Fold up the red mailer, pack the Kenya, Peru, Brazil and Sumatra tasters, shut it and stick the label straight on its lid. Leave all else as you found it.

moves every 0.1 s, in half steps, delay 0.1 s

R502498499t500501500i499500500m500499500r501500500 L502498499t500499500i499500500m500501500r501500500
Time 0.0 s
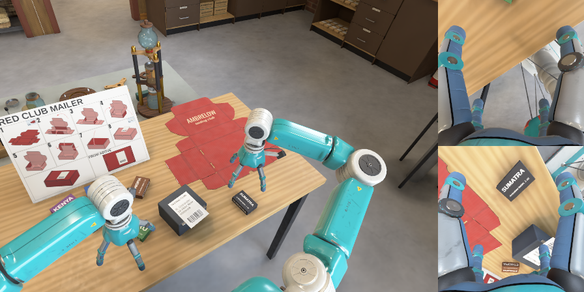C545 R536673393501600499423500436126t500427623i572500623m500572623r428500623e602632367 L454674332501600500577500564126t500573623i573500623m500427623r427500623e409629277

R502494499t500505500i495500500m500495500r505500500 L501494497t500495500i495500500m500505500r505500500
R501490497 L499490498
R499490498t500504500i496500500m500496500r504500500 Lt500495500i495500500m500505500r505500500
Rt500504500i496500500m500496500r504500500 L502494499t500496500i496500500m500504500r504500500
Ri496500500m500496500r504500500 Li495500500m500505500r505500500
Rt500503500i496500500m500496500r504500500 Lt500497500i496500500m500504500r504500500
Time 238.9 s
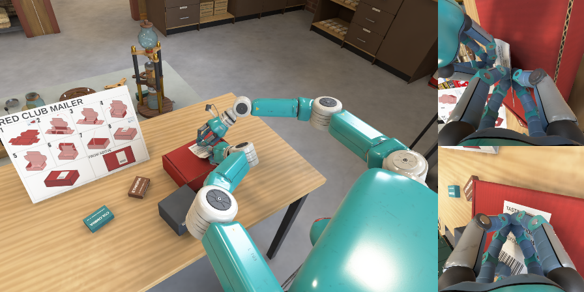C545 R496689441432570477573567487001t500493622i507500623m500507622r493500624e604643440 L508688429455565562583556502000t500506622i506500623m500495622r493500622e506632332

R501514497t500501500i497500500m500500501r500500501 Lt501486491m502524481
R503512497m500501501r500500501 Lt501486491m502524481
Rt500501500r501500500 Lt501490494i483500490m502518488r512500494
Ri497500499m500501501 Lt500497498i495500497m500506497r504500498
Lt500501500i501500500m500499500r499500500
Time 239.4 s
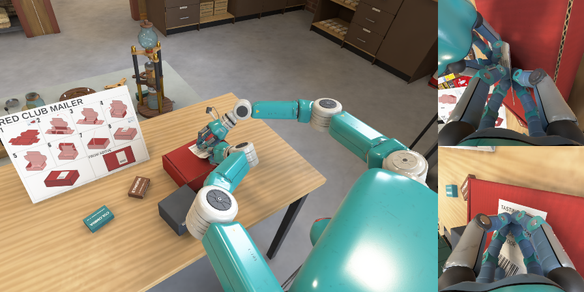C545 R496691441431569477572568487000t500492623i508500625m500505622r491500625e604644440 L508688428455565561583556502000t500506623i507500623m500495622r492500622e506632332

Rt500500499i498500498m500503500r501500498 Lt500502500i502500500m500498500r498500500
Rt500501498i493500496m500501498r506500496 Lt500504500i503500500m500497500r496500500
Rr506500496 Lt500506500i504500499m500496499r495500500
Rt500510492i481500487m500490491r518500487 Lt500508501i506500500m500494500r492500501
Ri480500486m500489491r519500487 Lt500509502i505500500r490500502
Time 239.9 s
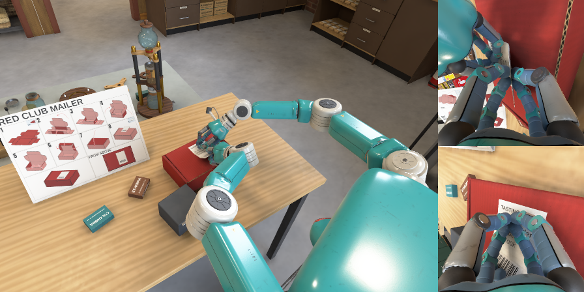C545 R496691441431569477573568487000t500492622i508500624m500504620r492500624e604644440 L508688429455565561583556502004t500508621i511500623m500491622r491500621e506632332

Rt500503498i490500494m500499498r508500495 Lt500510502m500496501r489500502
Rt500499500i495500497m500503501r503500498 Lt500511503i501500500r488500503
Lt500511503r488500504
Ri495500497m500503501r504500498 Lt500511503r487500504
Rt500501500 Lt500504501i498500499m500501500r494500502
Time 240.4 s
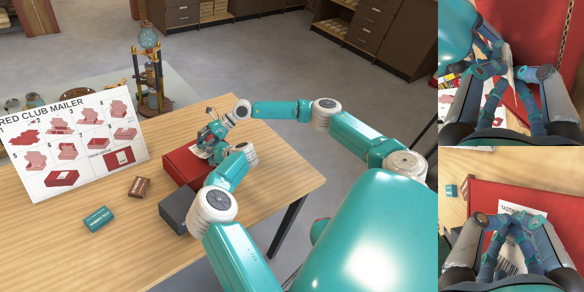C545 R496691441432569477573567487000t500492621i508500623m500504619r491500623e604644440 L508688429455565562583556502018t500517623i515500623m500486623r483500623e506632332

Lt500493498i493500497m500506497r508500497
Lt500486495i487500493m500512494r517500493
Lt500489496i490500495m500510495r515500494
Lt500493497i495500497m500505497r510500495
Rm500504501r504500498 Lt500495498i499500500m500501500r507500497
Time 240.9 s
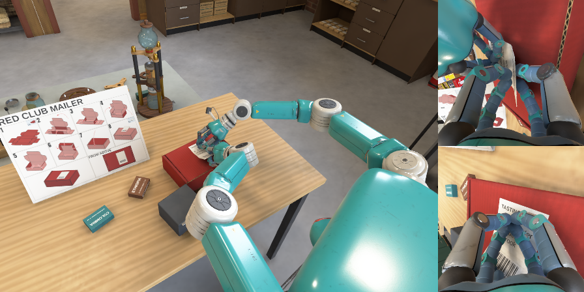C545 R496691441432569477573567487000t500492621i508500623m500504619r491500623e604644440 L508688428455565562583556502006t500513622i507500619m500493619r486500622e506632332

Lt500497499m500500501r504500498
Lt500499500i501500501m500499501r502500499
Li501500501m500499501r501500500
hold
hold
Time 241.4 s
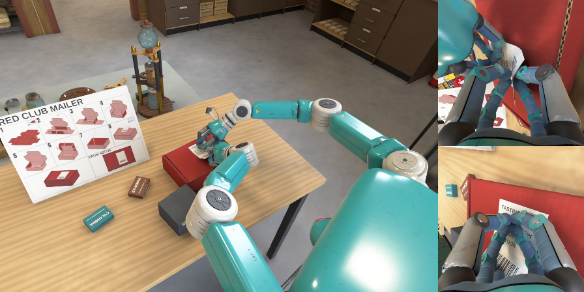C545 R496691441432569477573567487000t500492621i508500623m500504619r491500623e604644440 L508688429455565562583556502006t500511621i509500621m500492621r488500621e506632332

Ri495500498
Li501500500m500499500
Lt500501501i502500501m500498501r499500501
hold
Li502500501m500498501r498500501
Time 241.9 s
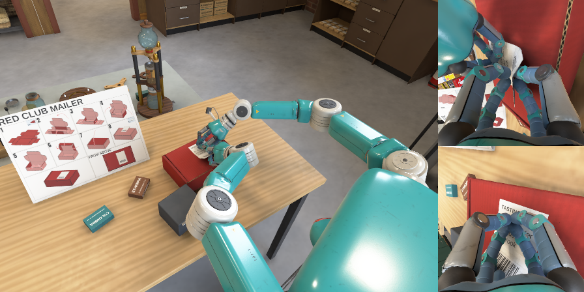C545 R496691441432569477573567487000t500492621i508500624m500504619r491500623e604644440 L508688428455565562583556502008t500511622i510500621m500490621r488500622e506632332

Lt500501501
hold
Li501500501m500499501
Lt500502500i504500501m500496501r499500501
Lr498500501
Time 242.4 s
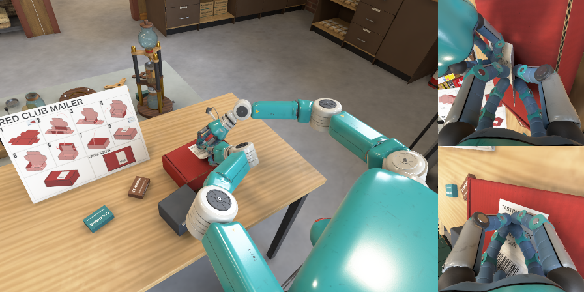C545 R496691441432569477573567487000t500492621i508500624m500504619r491500623e604644440 L508688429455565562583556502011t500513623i512500622m500489623r487500622e506632332

hold
Lr498500501
hold
hold
Lr498500501
